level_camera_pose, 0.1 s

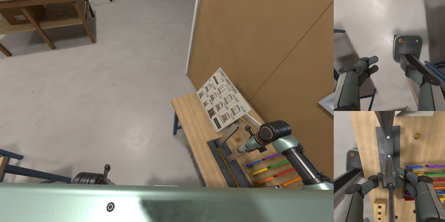R 405 689 213, 0 100 0, 95 0 30, 25, tips 0 -21 146, 12 21 147, -12 21 146. L -251 701 36, -3 100 0, 100 3 -6, 49, tips 0 34 146, 12 -32 146, -12 -32 146. Base. Camera 943, 0 83 55, 100 0 0
R601672303500600500595500530025t500500500i500500500m500500500 L437675259497600500600503494049t500500500i500500500m500500500 B500500500

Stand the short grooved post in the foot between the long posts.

L437675259497600500600503494050
